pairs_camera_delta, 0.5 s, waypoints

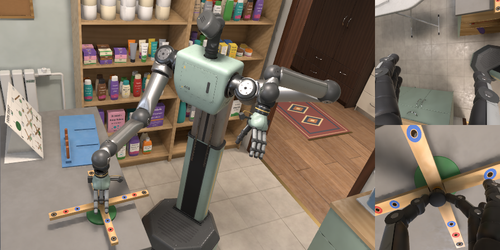R -395 333 1564, -13 82 57, 18 58 -80, 24, tips 0 -22 145, 23 84 142, 0 20 146, -23 84 143. L 240 89 1366, -34 92 19, -34 -31 89, 126, tips 0 76 145, 23 -74 147, 0 -74 147, -23 -74 147. Base. Camera 2151, 14 -82 -56

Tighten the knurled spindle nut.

R: position x=-1 y=+0 z=+0 rotation rx=-7.9 ry=+48.8 rz=+33.9 grip=-15 thumb thumb_x=+0 thumb_y=+21 thumb_z=-8 index index_x=+0 index_y=-6 index_z=+3 middle middle_x=+0 middle_y=-30 middle_z=-14 ring ring_x=+0 ring_y=+5 ring_z=-3 | L: position x=+0 y=+0 z=+0 rotation rx=-0.1 ry=+0.0 rz=+0.0 | base forward=+0 left=+0 turn_left=+0.0
